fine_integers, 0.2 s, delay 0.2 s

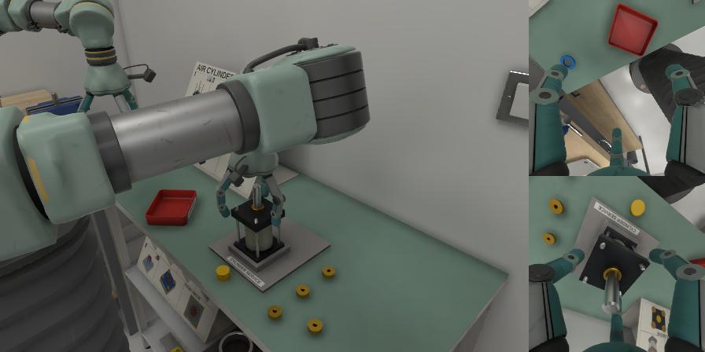R 511 -91 120, -1 0 -100, 4 100 0, 103, tips 0 -59 147, 51 30 147, -52 29 146. L 411 254 223, 0 0 -100, 0 -100 0, 142, tips 0 82 147, 71 -41 147, -71 -41 147. Base. Camera 81 -571 566, 60 63 -50, 71 -70 -3
51136,-9124,11999,-651,-31344,25,10258,0,-5931,14651,5125,2957,14667,-5155,2949,14645,41093,25399,22279,-31414,-1,30,14210,0,8200,14657,7108,-4107,14653,-7110,-4103,14653,0,0,0

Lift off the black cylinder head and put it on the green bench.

51161,-9078,11534,-645,-31360,15,10080,0,-5590,14650,4938,2870,14665,-4973,2854,14643,41098,25414,22278,-31405,-2,32,14210,0,8202,14656,7108,-4107,14653,-7110,-4103,14653,-2,-7,2
